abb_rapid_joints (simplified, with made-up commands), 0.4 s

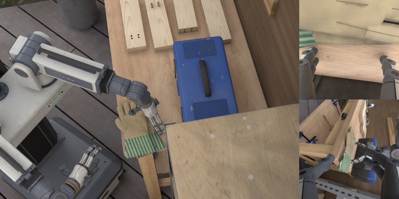R joints 3 72 16 67 -95 -111, 430 37 967, -15 93 -34, -5 34 94, 60, tips 0 -39 145, 12 38 146, -12 38 146. L joints 15 84 8 -9 -72 -52, 499 332 899, 16 20 -97, -79 62 0, 126, tips 0 75 145, 12 -73 147, -12 -74 147. Torso joints 673. Camera 1050 -245 2496, -34 34 -88, 80 59 -8
T_ROB_R: MoveAbsJ [2.8,72.4,15.9,67.5,-94.6,-110.5], v10, fine, tool0;
T_ROB_R: g_MoveTo 59.9;
T_ROB_R: Set_thumb [0.0,-39.2,145.2];
T_ROB_R: Set_index [11.5,37.8,146.4];
T_ROB_R: Set_middle [-11.5,37.8,146.4];
T_ROB_L: MoveAbsJ [15.4,83.7,8.0,-9.2,-71.9,-51.6], v10, fine, tool0;
T_ROB_L: g_MoveTo 126.1;
T_ROB_L: Set_thumb [0.0,75.2,145.4];
T_ROB_L: Set_index [11.5,-73.3,147.1];
T_ROB_L: Set_middle [-11.5,-74.1,146.5];
Set_torso [672.9];

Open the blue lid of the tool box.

T_ROB_R: g_MoveTo 60.3;
T_ROB_R: Set_thumb [0.0,-39.5,145.2];
T_ROB_R: Set_index [11.5,38.1,146.4];
T_ROB_R: Set_middle [-11.5,38.2,146.4];
T_ROB_L: MoveAbsJ [15.2,83.7,8.1,-8.4,-72.2,-53.2], v10, fine, tool0;
T_ROB_L: Set_index [11.5,-73.2,146.1];
